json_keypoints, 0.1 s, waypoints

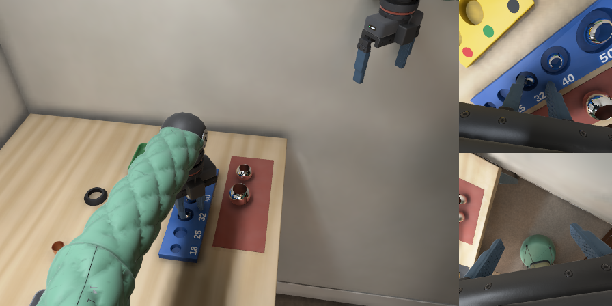R 831 -151 273, 0 0 -100, 0 -100 0, 110. L 877 287 29, 0 0 -100, 2 -100 0, 35. Camera 330 502 734, 64 -36 -68, -50 -87 0
{"right": {"points": [830.9, -150.6, 392.7, 830.6, -85.9, 272.5, 830.7, -215.9, 272.9]}, "left": {"points": [877.2, 287.1, 149.4, 877.2, 259.5, 29.4, 876.2, 314.5, 29.4]}}

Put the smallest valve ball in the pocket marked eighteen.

{"right": {"points": [830.7, -151.1, 393.2, 830.6, -86.3, 273.1, 830.6, -216.3, 273.3]}, "left": {"points": [876.1, 310.7, 143.1, 877.2, 260.3, 30.8, 876.1, 314.2, 20.0]}}
